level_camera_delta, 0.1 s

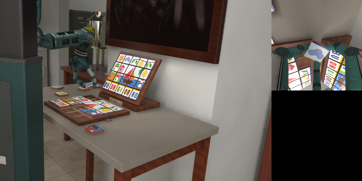R -215 316 1344, 35 91 22, 90 -39 17, 54, tips 0 -32 151, 32 19 152, -32 18 152. Base. Camera 1195, 2 24 97, 100 -6 0

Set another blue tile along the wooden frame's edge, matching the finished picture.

R510503478499532510486t500506498i487493497m513493496 B500500500
